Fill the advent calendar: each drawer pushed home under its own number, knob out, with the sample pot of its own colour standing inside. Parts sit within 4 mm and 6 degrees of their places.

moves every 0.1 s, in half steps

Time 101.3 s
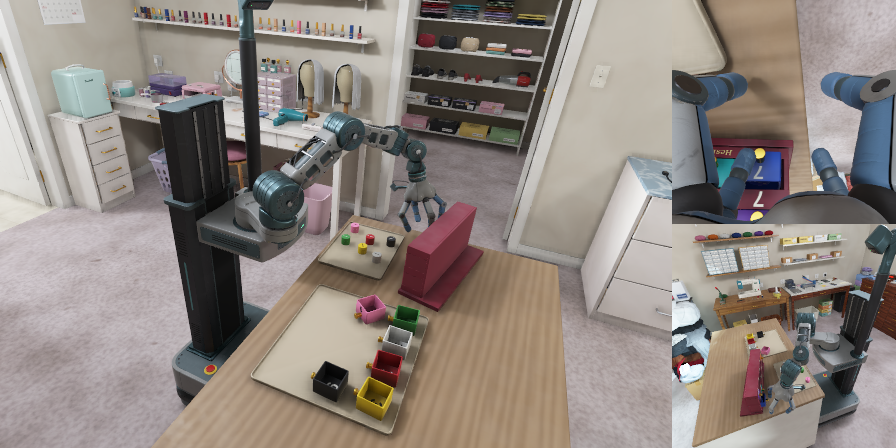C530 R588677559526595484595478523099t500441657i560500657m500559657r441500657e512592537

R517514510
R525510490500496500500
R530508482500498500500
R526508482
R516504486
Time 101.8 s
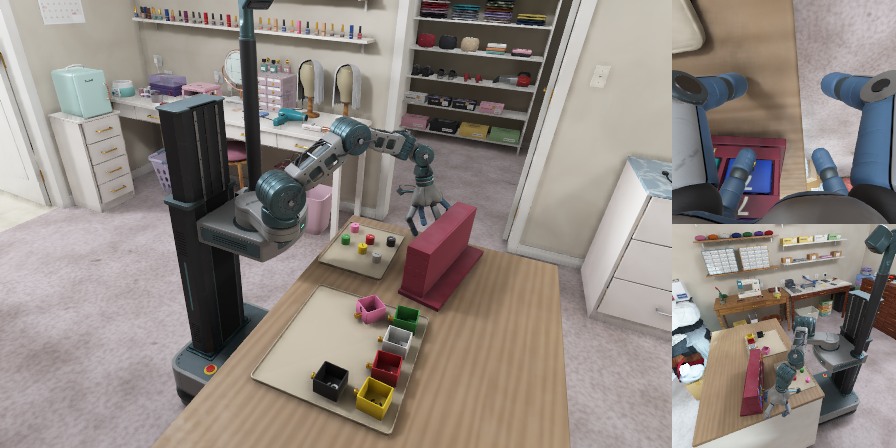C530 R595680556525595485594479526099t500441657i560500657m500559657r441500657e517595537

R507502493
hold
Rr497500501
Rr496500501
Rr495500501
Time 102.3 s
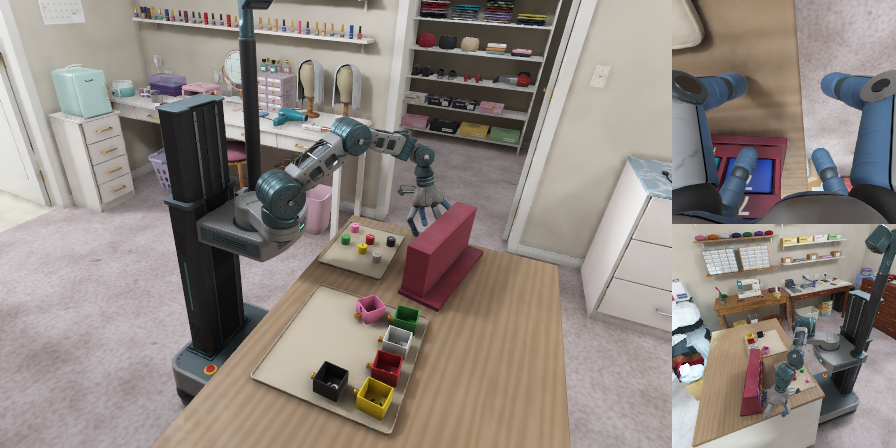C530 R595680556526595485594479525099t500441657i560500657m500559657r443500657e518595537

R492498499t500512500i488500500m500488500r512500500
R474494500503498504500
R448486489505496509500t500512500i488500500m500488500r512500500
R427480472508494515500t500512500i488500500m500488500r512500500
R413478454511494519500t500512500i488500500m500489500r512500500
